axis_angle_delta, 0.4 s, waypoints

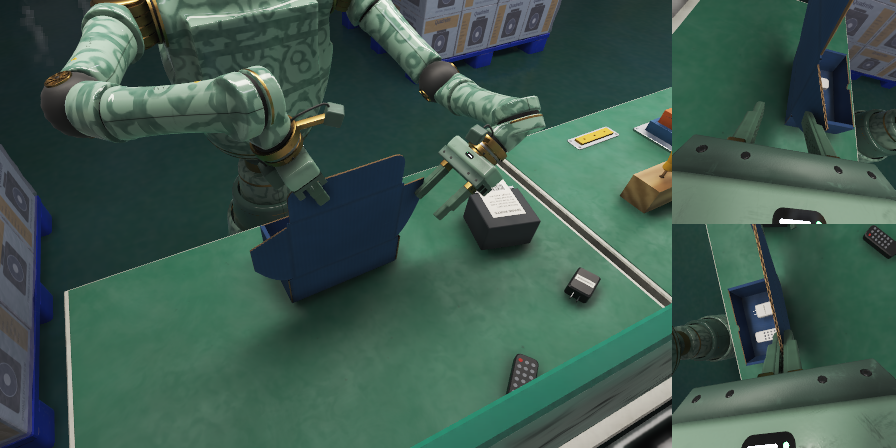R 558 -54 1077, -2 42 -91, 100 0 -2, 2. L 577 164 983, 1 -77 -64, -100 0 -1, 53. Base. Camera 1015 -239 1536, -62 29 -73, 43 90 -1

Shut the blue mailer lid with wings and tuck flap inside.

right position: 0.1 0.0 0.0; rotation: 0.13 -0.32 -0.94 0.9; gripper: 0.0
left position: -3.2 -4.1 0.1; rotation: -0.59 0.48 -0.65 0.4; gripper: 5.4
